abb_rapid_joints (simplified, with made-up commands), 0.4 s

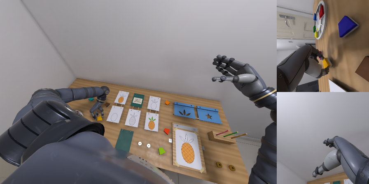R joints 27 25 -7 120 -103 51 -121, 512 -70 505, -4 100 -4, 99 5 15, 96, tips 15 -12 123, 21 106 124, 4 106 125, -13 107 122, -28 104 102. L joints 8 66 -43 86 77 -106 142, 204 451 31, -38 -49 -78, 79 -61 0, 18, tips 16 -22 125, 16 -67 125, 6 -44 68, -9 -40 60, -21 -40 55. Torso joints 776. Base. Camera 115 39 720, 53 32 -79, 51 -86 0
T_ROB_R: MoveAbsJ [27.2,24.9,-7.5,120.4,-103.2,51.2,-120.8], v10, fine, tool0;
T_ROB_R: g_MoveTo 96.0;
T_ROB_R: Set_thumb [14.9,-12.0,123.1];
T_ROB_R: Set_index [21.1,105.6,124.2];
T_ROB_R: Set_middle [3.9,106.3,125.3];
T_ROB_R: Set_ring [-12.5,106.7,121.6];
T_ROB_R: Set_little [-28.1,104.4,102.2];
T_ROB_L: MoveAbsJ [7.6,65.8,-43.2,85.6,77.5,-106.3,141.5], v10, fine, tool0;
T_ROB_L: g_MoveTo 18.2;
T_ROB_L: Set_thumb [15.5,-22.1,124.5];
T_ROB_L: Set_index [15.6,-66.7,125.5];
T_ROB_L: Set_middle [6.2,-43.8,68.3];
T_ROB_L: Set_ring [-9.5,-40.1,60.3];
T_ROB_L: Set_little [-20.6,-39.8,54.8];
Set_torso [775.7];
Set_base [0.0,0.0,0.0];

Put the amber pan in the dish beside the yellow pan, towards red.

T_ROB_L: MoveAbsJ [7.0,68.5,-42.0,89.2,79.8,-107.3,143.0], v60, fine, tool0;
T_ROB_L: g_MoveTo 3.6;
T_ROB_L: Set_thumb [16.4,-37.5,121.5];
T_ROB_L: Set_index [17.4,-51.5,121.4];
T_ROB_L: Set_middle [6.3,-43.8,64.4];
T_ROB_L: Set_ring [-10.4,-41.0,57.5];
T_ROB_L: Set_little [-20.9,-40.6,52.2];
